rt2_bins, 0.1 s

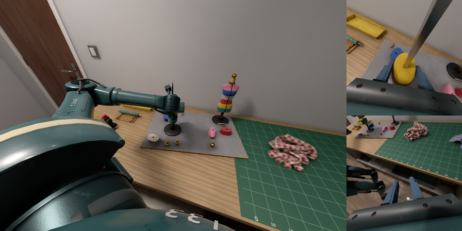R 356 -541 204, 39 66 -65, 86 -50 0, 29. L 486 411 166, 58 50 -64, 65 -76 0, 56. Base. Head 42 37. Camera 94 58 525, 60 53 -60, 66 -75 0

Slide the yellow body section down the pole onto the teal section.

0 128 128 128 128 128 128 188 128 128 124 128 128 128 136 128 128 128 128 128
